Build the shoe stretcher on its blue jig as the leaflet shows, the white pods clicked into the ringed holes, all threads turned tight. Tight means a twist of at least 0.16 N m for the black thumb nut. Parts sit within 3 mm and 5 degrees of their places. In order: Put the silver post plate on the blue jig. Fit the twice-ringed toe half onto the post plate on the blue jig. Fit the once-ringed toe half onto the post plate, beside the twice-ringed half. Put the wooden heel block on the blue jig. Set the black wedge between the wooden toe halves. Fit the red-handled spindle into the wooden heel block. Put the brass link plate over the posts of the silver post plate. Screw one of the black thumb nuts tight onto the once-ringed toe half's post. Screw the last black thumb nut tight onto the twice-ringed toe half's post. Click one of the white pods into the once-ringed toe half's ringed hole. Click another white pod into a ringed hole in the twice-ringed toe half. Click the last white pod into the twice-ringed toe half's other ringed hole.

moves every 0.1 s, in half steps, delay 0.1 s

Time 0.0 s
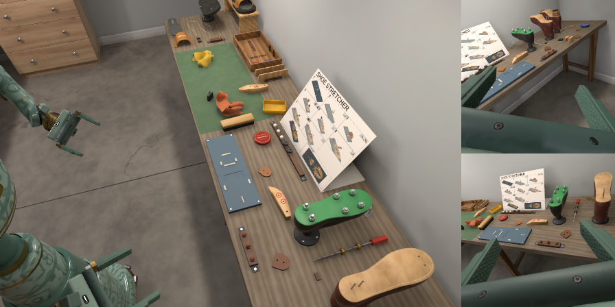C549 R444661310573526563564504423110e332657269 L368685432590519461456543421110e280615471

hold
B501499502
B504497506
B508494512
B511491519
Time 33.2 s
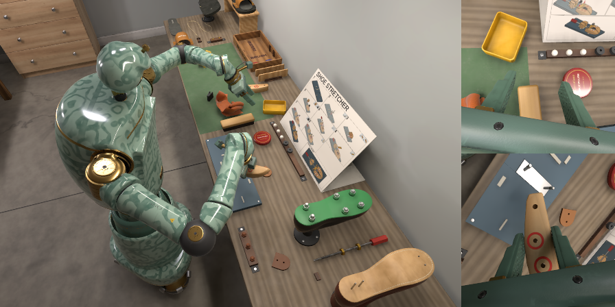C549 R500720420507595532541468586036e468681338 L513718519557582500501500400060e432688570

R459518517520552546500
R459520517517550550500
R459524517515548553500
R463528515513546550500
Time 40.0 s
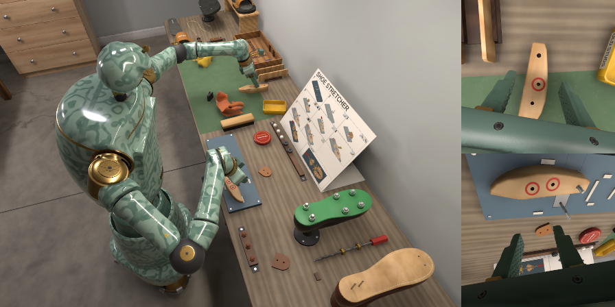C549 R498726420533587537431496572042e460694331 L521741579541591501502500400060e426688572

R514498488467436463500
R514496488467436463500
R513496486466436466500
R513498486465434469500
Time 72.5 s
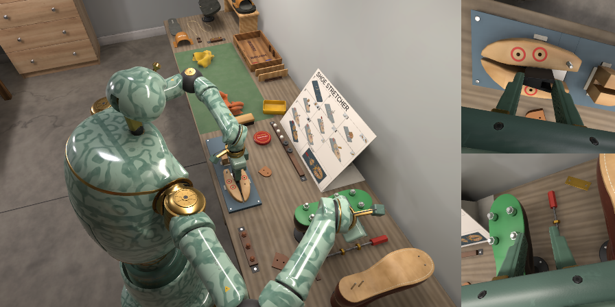C549 R577699356553578533530519407032e499666284 L493736427499600499472500596039e454668487

L500508496
L500508496
L500508496
L502510495
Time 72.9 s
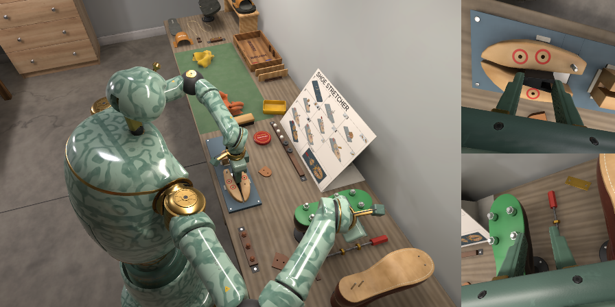C549 R577699356553578533530519407032e499666284 L493738426499600499472500596039e454669487

L502510495
L500508496
L500508496
L500510496e501516497
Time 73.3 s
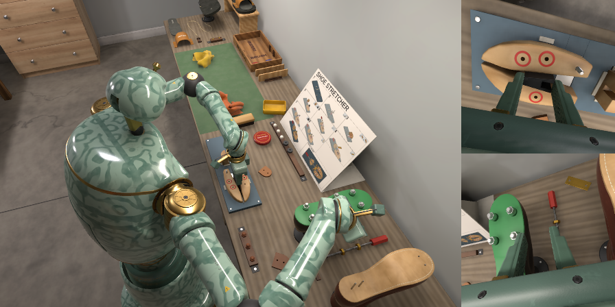C549 R577699356553578533530519407032e499666284 L493740425499600499472501596039e455671486

L499510498
L499510498
L499508498
L498498501
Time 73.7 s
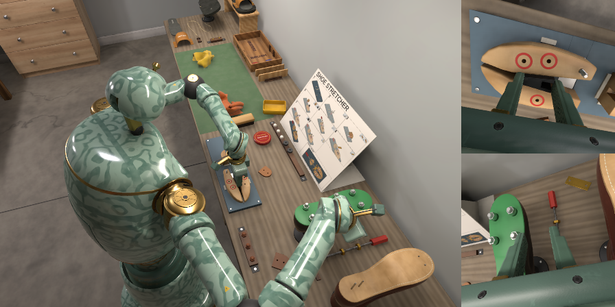C549 R577698356553578533530519407032e499666284 L493742425500600499472501596039e455673485

hold
L500500500
hold
hold
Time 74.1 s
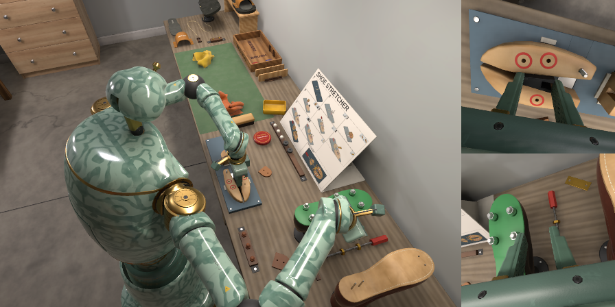C549 R577699356553578533530519407032e499666284 L493742425499600499472501596039e455673485

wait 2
L497500499500500500510
L497500499500500500505
L500500500
hold
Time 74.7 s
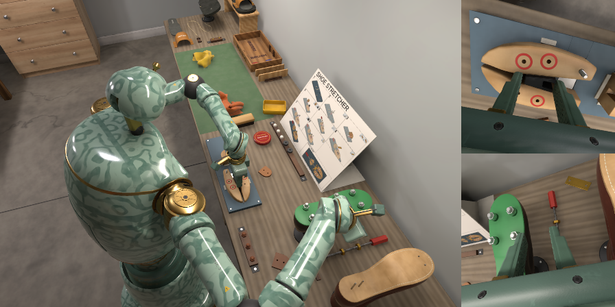C549 R577699356553578533530519407032e499666284 L493742425499600499472501596044e455673485

hold
hold
L498498501500500500460
L498498501500500500460
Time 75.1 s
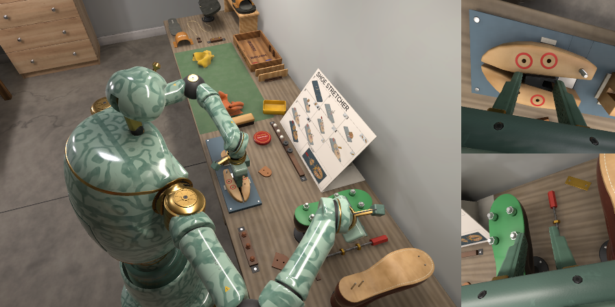C549 R577699356553578533530519407032e499666284 L493742425499600499472501596039e455673486

L499500498500500500490
L499500498500500500490
L499498498500500500490
hold
L499498498500500500510
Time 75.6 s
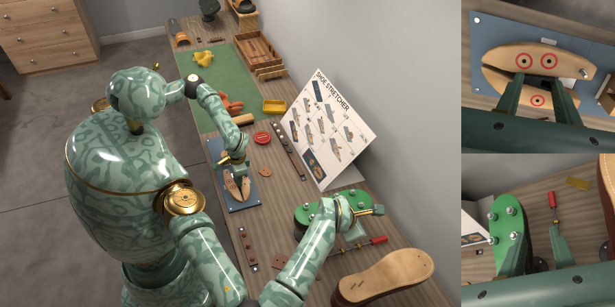C549 R577699356553578533530519407032e499666284 L493742425499600499472501596039e455673485

L500500500500500500506
hold
hold
hold
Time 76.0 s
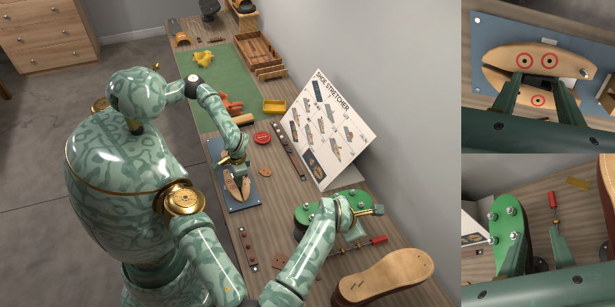C549 R577699356553578533530519407032e499666284 L493742425499600499473501596045e455673485

hold
R508506503 L497484499
R519514506498500501497 L498466501
R537528510 L500448504501506497500
R555544514497500499500 L499436514500514496500
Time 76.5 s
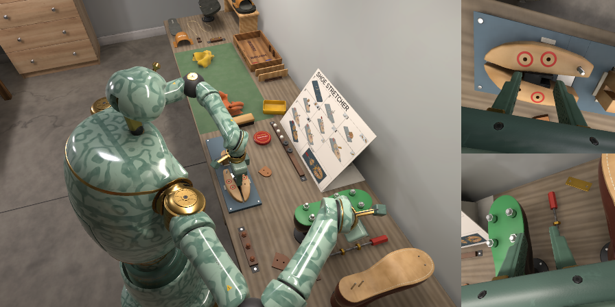C549 R579700356553578533530519407029e501666286 L493738425499600499472501596045e455670486

R568558518 L499436541497536490500
R574564520 L501440565495558482500
R561566517 L501450579500570478500e440520579
R547562511502500499497 L501460583506574477500e438530571
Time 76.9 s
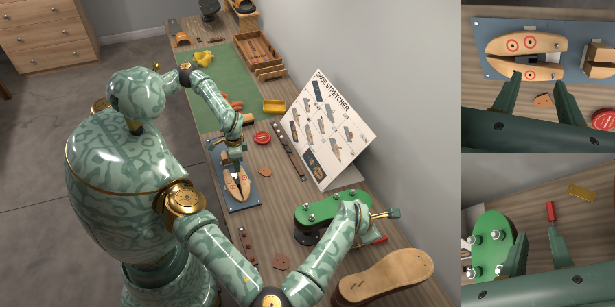C549 R594712360552579532531518407029e511670293 L493724433507600496499504600045e448665495

R527546504504500498500 L499466584510574477500e436532563
R510530502 L496470583516572478500e435530557
R502514499 L494476582523572479500
L495478584527570479500
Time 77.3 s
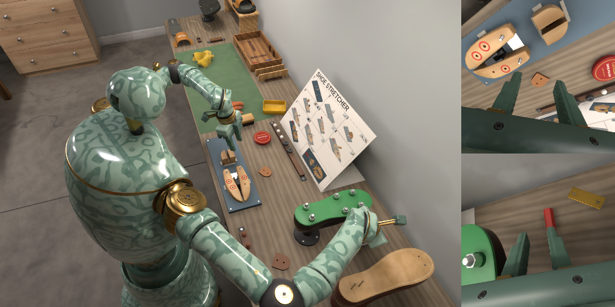C549 R600723362553578534531519407026e516673297 L493717451523597494552493585045e434672510

L494480582533568480500
L489484583538568482500
L487486579541566487500
L487488579545564490500
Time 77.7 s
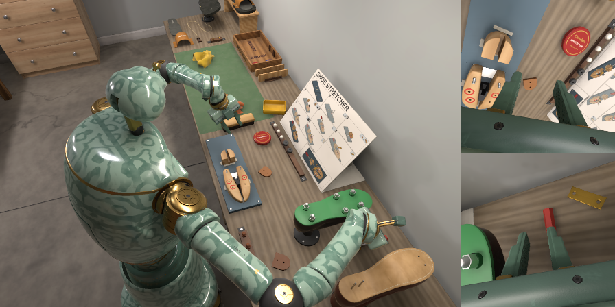C549 R600724362553578534531519407026e516674297 L492712470536593501584467544045e420677518

R500498500 L486490580546564494500
L483492579548564497500
L483492579549562499500
L483492579548564502500e442526510
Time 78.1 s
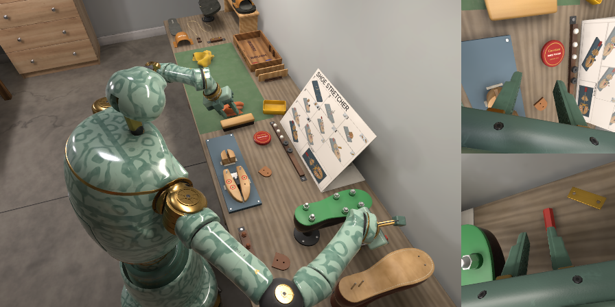C549 R601724362553578534531519407026e516674297 L489710488545589512589457486045e408682522

L480494578548566504500
L479494579548566509500
L479492577549564511500
L482492573544562511500
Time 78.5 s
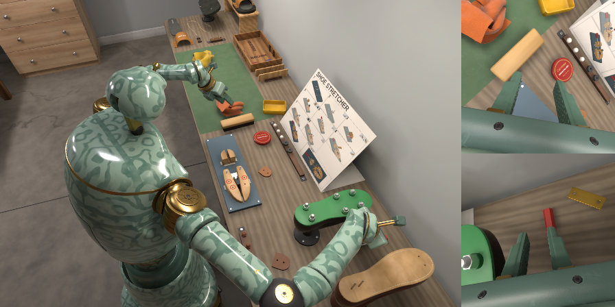C549 R600724362553578534531519407026e516674297 L484709508551584520565477428045e392686524

L485496558534550509500
L489498540523534506500
L494496519513518502500
hold
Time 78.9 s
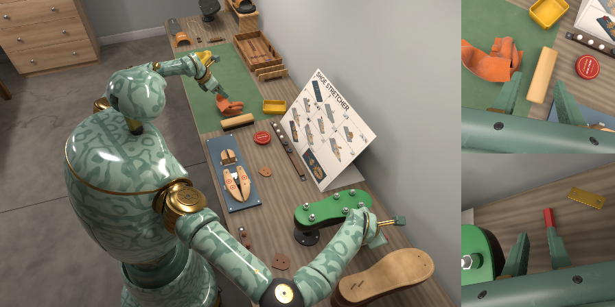C549 R600724362553578534531519407026e516674297 L482708518553582522540498408045e386687524

hold
hold
R496518502
R496538502
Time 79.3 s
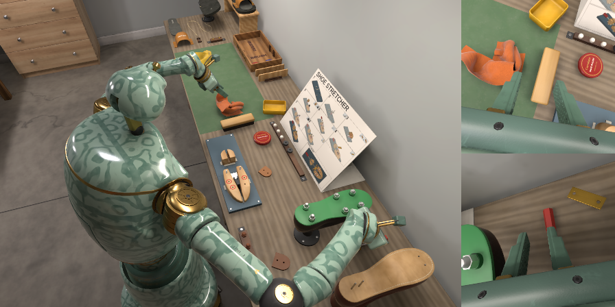C549 R601724362553578534531519407026e516674297 L481708519553582522538500407045e386687524

R498556501
R498566501 L500500500
R498558501
R499544498
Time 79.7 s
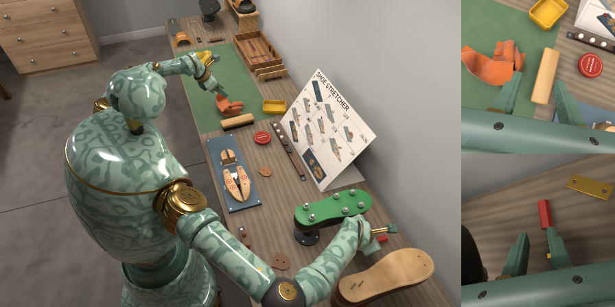C549 R600737362553578534531519407026e517676298 L482708519553582522538500407045e386687524

R499524498
hold
hold
hold
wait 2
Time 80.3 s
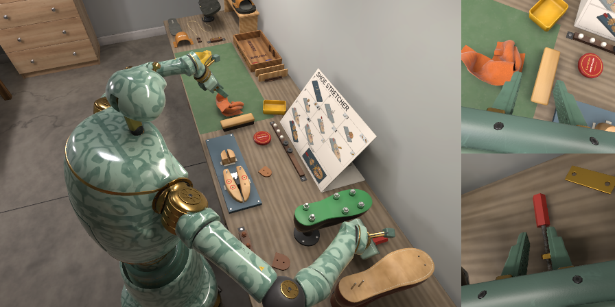C549 R600741362553578534531519407026e517677299 L482708519553582522538500407045e386687524

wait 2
R499516498498500501494
R499536498498502501492
R498544501
R498542501
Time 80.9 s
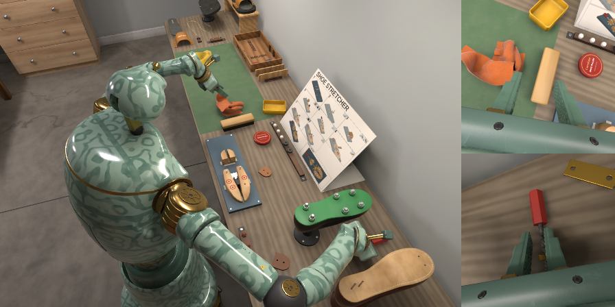C549 R600748362553578533530519406018e518679301 L482708519553582522538500407045e386687524

R498524501
R499506498
hold
R499498498500500500482
hold
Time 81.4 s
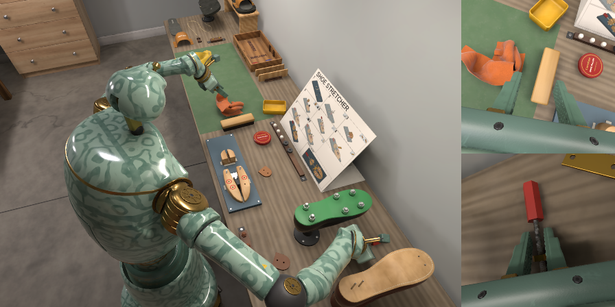C549 R600751362553578532530519406018e519680301 L482708519553582522538500407045e386687524

hold
hold
hold
hold
R500480500
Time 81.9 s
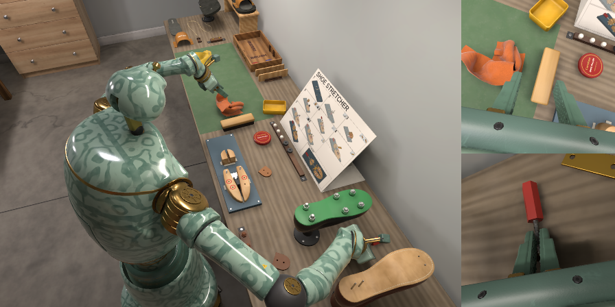C549 R600751362553579532530519406007e519680301 L482708519553582522538500407045e386687524

R500460500
R499440498
R497428499
R498420501
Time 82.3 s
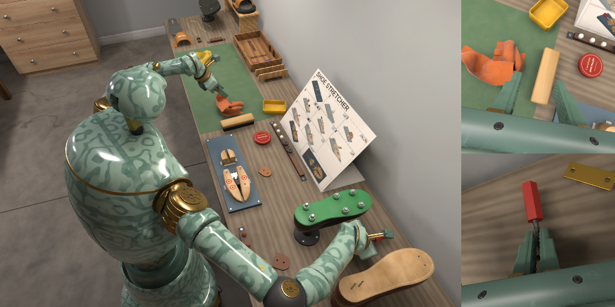C549 R600741362553578532530519406007e518678300 L482708519553582522538500407045e386687524

R498420501
R498432501
R500450500
R500472500
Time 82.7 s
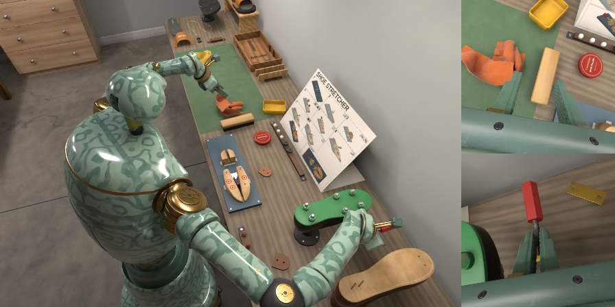C549 R600726362553579532530519406007e516674297 L482708519553582522538500407045e386687524

hold
hold
hold
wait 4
R496486505496498497500
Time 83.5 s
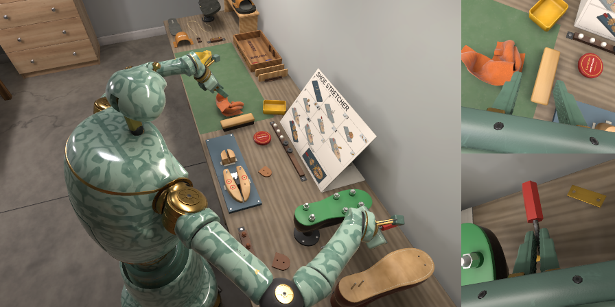C549 R600724362553578532530519406007e516674297 L482708519553582522538500407045e386687524

R488468511490494494500
R477440521481490490500
R465420532474486484500
R450414547467482486500
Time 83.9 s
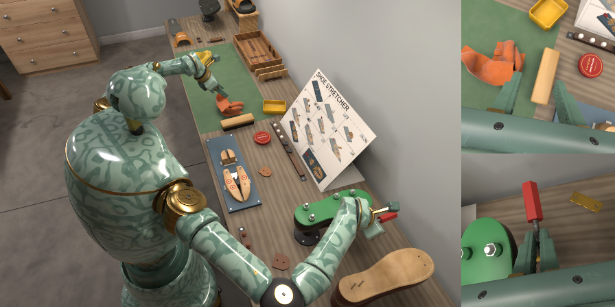C549 R595713367557578526538504407007e516673298 L482708519553582522538500407045e386687524

R436416559464478487500
R425430569467476493500e535492540
R416448576470474498500e540490549
R409464580471472502500e542492559
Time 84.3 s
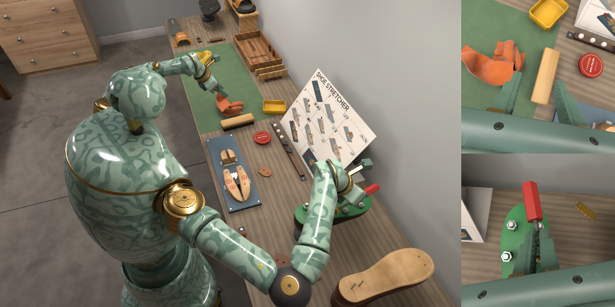C549 R582699379558579517551481416007e521672303 L482708519553582522538500407045e386687524

R406478584473472505500e545488571
R404488587478474509500e543480581
R401498586481474510500
R401506586483472511500
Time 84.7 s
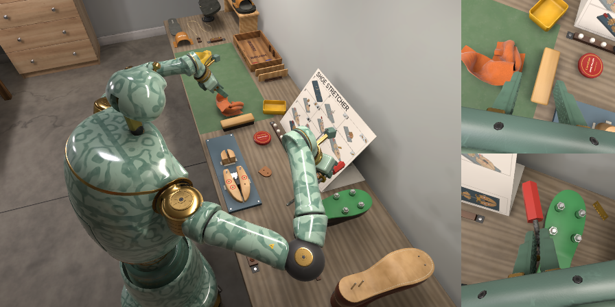C549 R559695399551585513569469435007e532668322 L482708519553582522538500407045e386687524

R401510586484470513500
R401512586488470515500
R401516586491472516500
R403520585492472515500
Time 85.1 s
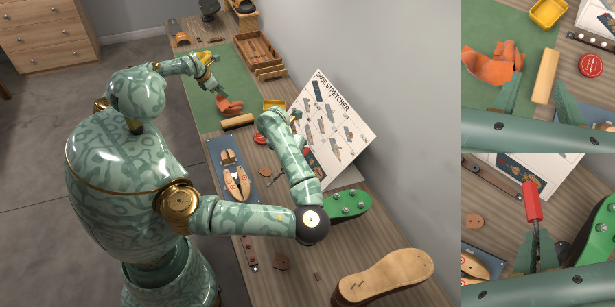C549 R541697416540590514583470452007e536665337 L482708519553582522538500407045e386687524

R403522585495470516500
R401526586498470517500
R401530586500468518500
R403536585504468520500
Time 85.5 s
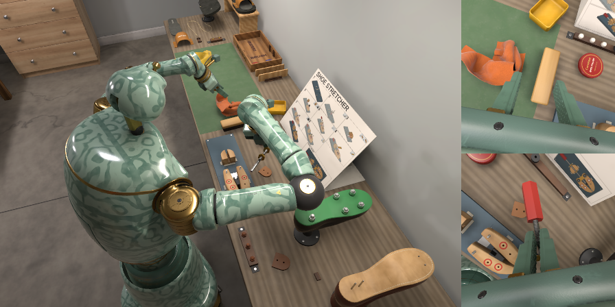C549 R519703435526595518594479473007e537664359 L482708519553582522538500407045e386687524

R404540584509468522500
R407546585515468524500
R409554584520466525500e470606559
R414562582526466527500e462630540
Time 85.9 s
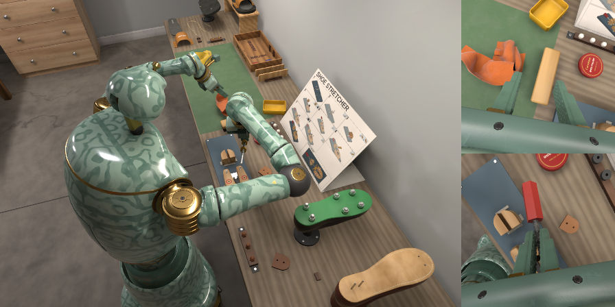C549 R499712454505596528600496496007e534676377 L482708519553582522538500407045e386687524

R419570577533468528500e452640521
R433574567537472528500
R449574554536478526500
R468560533525486518500
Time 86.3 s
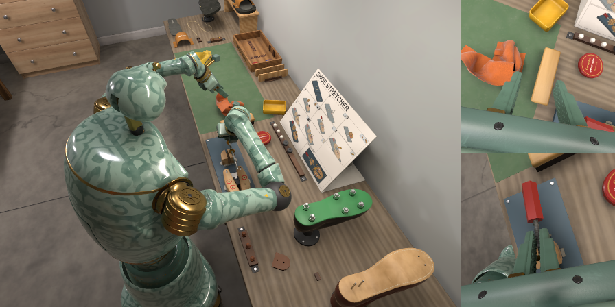C549 R481729471474583549596517523007e521711381 L482708519553582522538500407045e386687524

R485542515516494509500
R496520505
R500506500
hold
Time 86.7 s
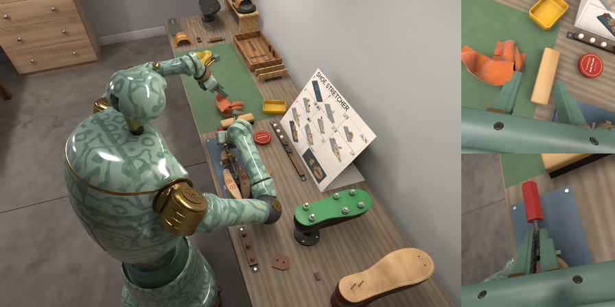C549 R480735473469578554594519527007e517718378 L482708519553582522538500407045e386687524

hold
R499500498
R499502498499500503500
R496506497
R496508497
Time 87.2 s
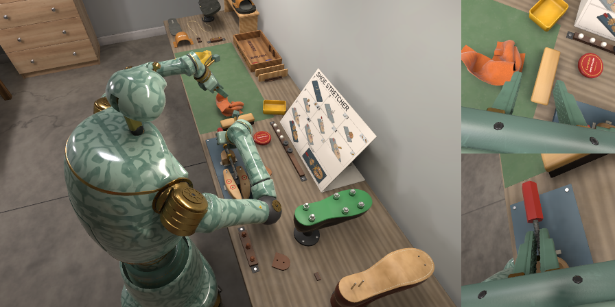C549 R479736473468578554594520527007e517718378 L482708519553582522538500407045e386687524

R497510499
R499510498
R499498498
hold
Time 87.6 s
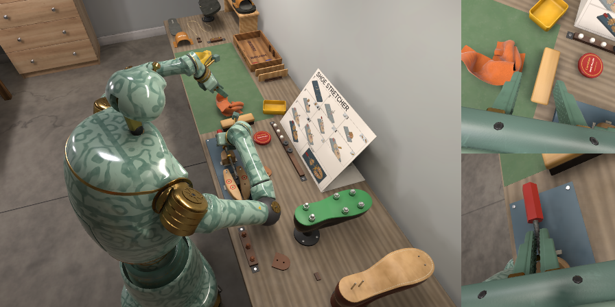C549 R479737472468578554594520527007e516719378 L481708519553582522538500407045e386687524

R500496500
hold
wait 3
R500494500505502502500
R500492500509502504500
